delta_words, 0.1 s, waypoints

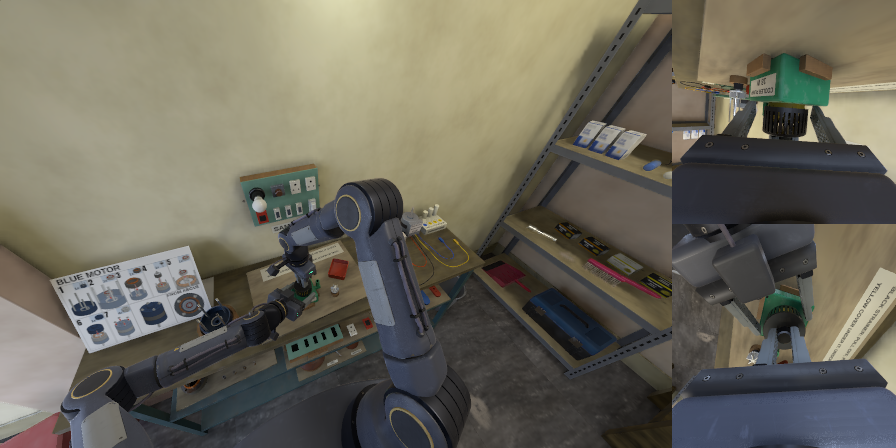R -117 674 447, 0 100 0, -74 0 67, 17. L -120 716 436, 43 45 78, -87 0 49, 76. Base. Camera 1497, 0 67 74, 100 0 0

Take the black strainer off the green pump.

R up 12 tipaway 0 close 17 L left 2 down 13 near 1 tipnear 2 tipleft 1 B500500500
